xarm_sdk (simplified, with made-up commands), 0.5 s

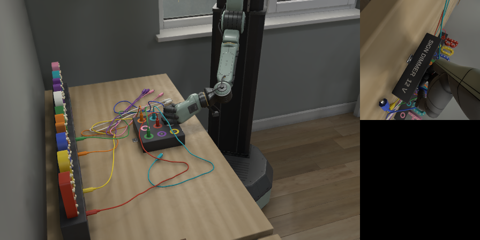R 494 -217 60, -22 -93 -28, 97 -20 -11, 0, tips 18 42 127, 25 67 131, 8 55 76, -14 52 67. Base. Camera 1710 186 840, -82 -22 -53, -26 97 -1
arm.set_servo_cartesian([493.9, -216.9, 60.0, -158.7, 72.2, 98.8])
arm.set_gripper_position(0)
arm.move_thumb(17.7, 42.1, 127.4)
arm.move_index(24.5, 66.9, 130.8)
arm.move_middle(8.0, 54.6, 75.5)
arm.move_ring(-13.7, 52.3, 67.2)
base.move(0.0, 0.0, 0.0)

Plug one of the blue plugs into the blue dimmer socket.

arm.set_servo_cartesian([488.1, -217.9, 44.8, -156.2, 71.9, 101.2])
arm.move_thumb(25.1, 59.9, 118.8)
arm.move_index(28.0, 50.3, 120.2)
arm.move_middle(8.0, 54.6, 75.6)
arm.move_ring(-13.7, 52.3, 67.3)
base.move(-0.1, 0.0, 0.0)
